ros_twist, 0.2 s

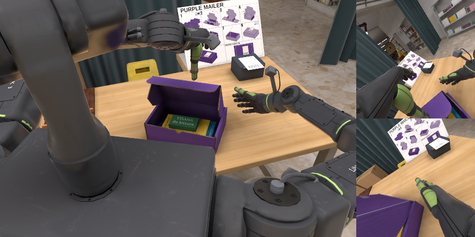R 583 -153 892, -17 87 -46, 95 2 -31, 30, tips 56 104 74, 27 143 97, 4 154 102, -18 145 98, -39 121 88. L 527 -64 1105, 34 -9 -94, -90 26 -35, 96, tips 15 12 123, 21 -105 124, 4 -107 125, -12 -107 122, -28 -104 102. Base. Camera -144 -157 1461, 74 20 -64, 21 -98 -6

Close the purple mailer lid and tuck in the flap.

right_twist: {linear: {x: -0.024, y: 0.032, z: -0.012}, angular: {x: 0.00, y: 0.00, z: 0.00}}
right_gripper: {position: 0.030}
right_thumb: {thumb_x: 0.000, thumb_y: 0.000, thumb_z: 0.000}
right_index: {index_x: 0.000, index_y: 0.000, index_z: 0.000}
right_middle: {middle_x: 0.000, middle_y: 0.000, middle_z: 0.000}
right_ring: {ring_x: 0.000, ring_y: 0.000, ring_z: 0.000}
right_little: {little_x: 0.000, little_y: 0.000, little_z: 0.000}
left_twist: {linear: {x: 0.005, y: -0.002, z: -0.051}, angular: {x: 0.00, y: 0.00, z: 0.00}}
left_gripper: {position: 0.088}
left_thumb: {thumb_x: 0.000, thumb_y: -0.051, thumb_z: 0.005}
left_index: {index_x: 0.002, index_y: 0.050, index_z: 0.001}
left_middle: {middle_x: 0.000, middle_y: 0.059, middle_z: 0.000}
left_ring: {ring_x: -0.001, ring_y: 0.063, ring_z: -0.001}
left_little: {little_x: 0.001, little_y: 0.048, little_z: 0.025}
cmd_vel: {linear: {x: 0.000, y: 0.000}, angular: {z: 0.00}}
